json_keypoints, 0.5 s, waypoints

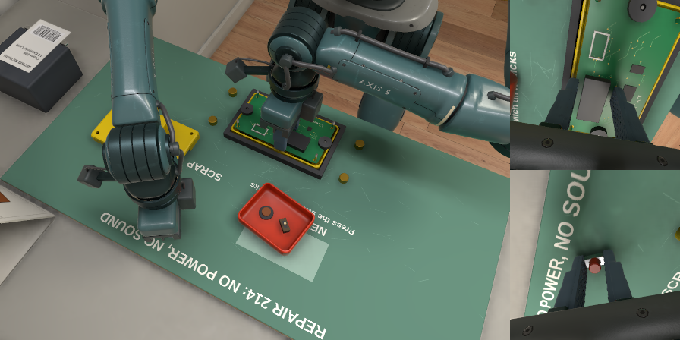R 609 -83 29, -1 0 -100, -84 -54 1, 21. L 389 7 46, 0 1 -100, -100 1 0, 38. Base. Camera 756 134 617, -43 -22 -88, -46 89 0
{"right": {"points": [609.4, -83.0, 149.1, 625.8, -71.9, 29.0, 591.5, -93.9, 29.2]}, "left": {"points": [389.0, 6.3, 165.7, 359.5, 7.3, 45.8, 417.5, 6.6, 45.5]}, "base": [0.0, 0.0, 0.000]}

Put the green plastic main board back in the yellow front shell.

{"right": {"points": [570.6, -75.0, 194.8, 577.6, -68.1, 74.7, 562.6, -81.9, 74.8]}, "left": {"points": [378.6, 42.7, 193.3, 358.1, 31.4, 73.2, 399.4, 55.7, 73.4]}, "base": [-0.2, -0.1, 0.000]}
